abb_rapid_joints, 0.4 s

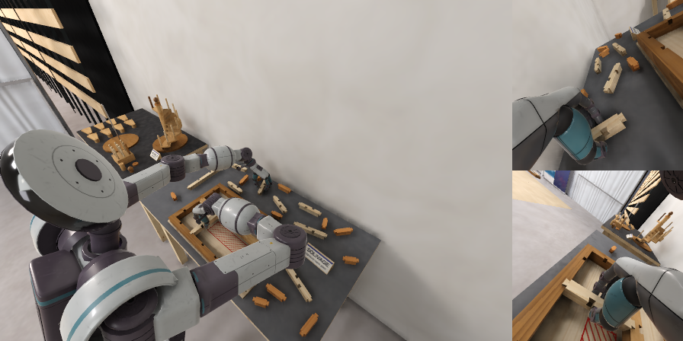R joints 97 15 -102 108 66 -42 7, 474 247 837, -2 2 -100, -1 100 2, 19, tips 22 38 153, 34 77 155, 9 77 154. L joints 94 28 -85 41 117 -56 -68, 927 225 810, 0 0 -100, -40 92 0, 37, tips 22 -30 153, 34 -87 154, 9 -87 155. Torso joints 480. Base. Camera 135 -567 1848, 53 57 -63, 69 -72 -6
T_ROB_R: MoveAbsJ [96.5,15.5,-101.9,107.6,66.5,-42.1,7.0], vmax, fine, tool0;
T_ROB_R: g_MoveTo 18.9;
T_ROB_R: Set_thumb [21.6,37.6,152.9];
T_ROB_R: Set_index [33.9,76.8,154.9];
T_ROB_R: Set_middle [8.5,76.9,154.2];
T_ROB_L: MoveAbsJ [94.3,28.1,-85.0,41.4,117.3,-55.9,-67.9], vmax, fine, tool0;
T_ROB_L: g_MoveTo 36.5;
T_ROB_L: Set_thumb [21.5,-30.0,152.8];
T_ROB_L: Set_index [33.7,-86.7,154.4];
T_ROB_L: Set_middle [9.2,-87.2,154.6];
Set_torso [480.4];
Set_base [0.0,0.0,0.0];

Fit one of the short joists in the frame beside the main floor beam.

T_ROB_R: MoveAbsJ [96.3,15.4,-101.9,107.4,66.2,-41.9,7.0], vmax, fine, tool0;
T_ROB_R: g_MoveTo 4.2;
T_ROB_R: Set_thumb [23.1,48.1,150.4];
T_ROB_R: Set_index [32.8,70.9,153.2];
T_ROB_R: Set_middle [8.7,72.5,152.8];
T_ROB_L: MoveAbsJ [94.3,28.2,-85.1,41.5,117.3,-55.9,-67.9], vmax, fine, tool0;
T_ROB_L: g_MoveTo 35.4;
T_ROB_L: Set_thumb [21.6,-30.9,152.8];
T_ROB_L: Set_index [33.8,-85.3,154.4];
T_ROB_L: Set_middle [9.1,-85.1,154.7];
Set_base [0.1,0.1,0.0];
